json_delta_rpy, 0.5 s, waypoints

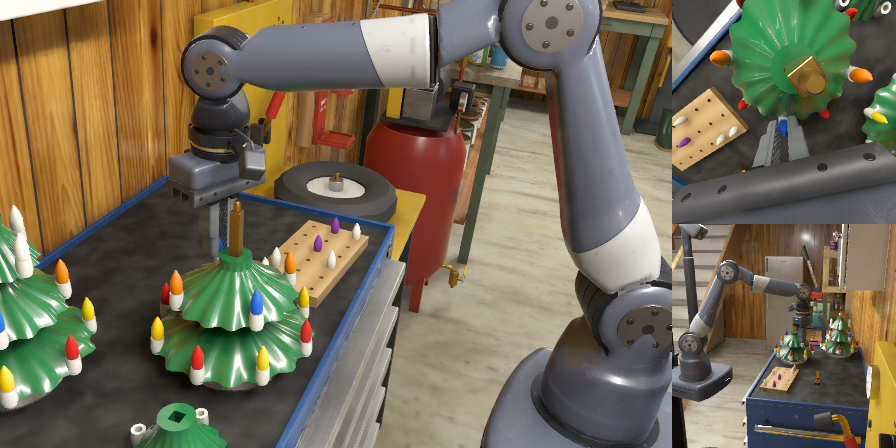R 527 207 127, 0 1 -100, 18 98 1, 12. Base. Camera 89 762 529, 40 -79 -46, -87 -49 9

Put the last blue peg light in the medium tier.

{"arm": {"position": {"x": 0.8, "y": -0.9, "z": 0.5}, "rotation": {"roll": -0.1, "pitch": 0.1, "yaw": 0.0}, "grip": 0.25}, "base": {"forward": -0.1, "left": -0.3, "turn_left": 0.0}}
